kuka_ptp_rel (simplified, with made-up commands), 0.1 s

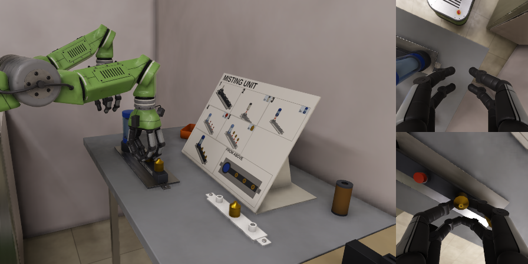R joints -21 -9 94 11 41 -120 118, 502 -37 53, -1 0 -100, 55 -83 0, 19, tips 17 -18 145, 18 17 145, -18 3 143, -18 -6 143. L joints 15 -20 95 41 114 156 30, 471 301 130, 0 0 -100, -36 93 0, 25, tips 19 20 146, 18 -21 147, -18 -20 147, -18 20 146. Torso joints 714. Base. Camera 203 -899 418, 46 84 -30, 88 -47 4

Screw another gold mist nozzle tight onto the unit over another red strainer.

R: PTP_REL {A1 -0.02, A2 0.26, A3 -0.05, A4 -0.13, A5 0.06, A6 -0.12, A7 0.09}
R: GRIP(3.8)
R: SET_thumb({thumb_x 0.2, thumb_y -13.8, thumb_z 10.0})
R: SET_index({index_x 1.0, index_y 17.9, index_z 16.0})
R: SET_middle({middle_x 0.0, middle_y 15.1, middle_z 15.3})
R: SET_ring({ring_x 0.0, ring_y -15.0, ring_z 15.0})
L: GRIP(24.9)
